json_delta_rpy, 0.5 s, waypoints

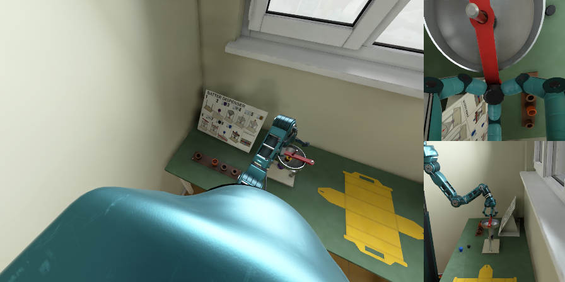R 562 -73 233, 0 0 -100, -84 55 0, 22, tips 0 -20 135, 16 9 136, -16 10 136. Base. Camera 90 35 875, 46 26 -85, 50 -87 0

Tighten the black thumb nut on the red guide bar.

{"arm": {"position": {"x": 0.1, "y": 0.1, "z": 1.1}, "rotation": {"roll": 0.1, "pitch": 0.0, "yaw": -22.9}, "grip": 0.05, "thumb": {"thumb_x": 0.0, "thumb_y": 10.0, "thumb_z": -5.9}, "index": {"index_x": -16.2, "index_y": -9.1, "index_z": -11.0}, "middle": {"middle_x": 15.0, "middle_y": -9.0, "middle_z": -11.0}}, "base": {"forward": -0.1, "left": 0.0, "turn_left": 0.0}}
